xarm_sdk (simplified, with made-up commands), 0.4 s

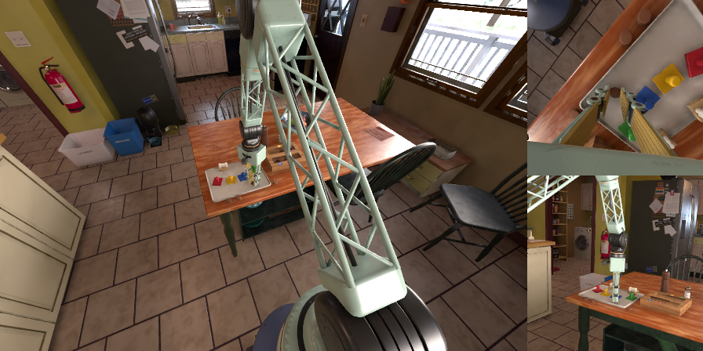R 773 -44 35, 0 0 -100, 82 58 0, 25. Camera 55 180 838, 65 -26 -71, -37 -93 0
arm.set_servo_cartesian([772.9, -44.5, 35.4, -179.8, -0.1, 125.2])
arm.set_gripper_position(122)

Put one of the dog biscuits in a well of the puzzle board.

arm.set_servo_cartesian([774.4, -46.1, 61.5, -179.8, -0.1, 126.2])
arm.set_gripper_position(116)
